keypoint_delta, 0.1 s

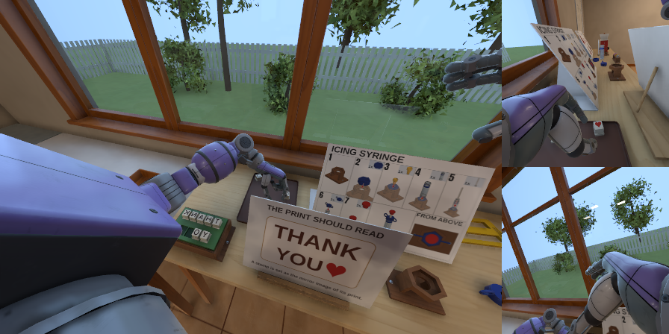R 268 68 209, -74 52 43, 29 -33 90, 96, tips 15 -12 123, 21 106 124, 4 106 125, -13 107 122. L 91 473 382, 10 87 -49, -99 9 -6, 19, tips 15 -23 124, 15 -70 126, 7 -44 74, -10 -40 66. Base. Camera 559, 0 65 76, 100 0 0

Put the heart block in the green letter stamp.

R500500500500500499500500499 L535497496473498502473503492t500500500i501500500m500500500r500500500 B500500500
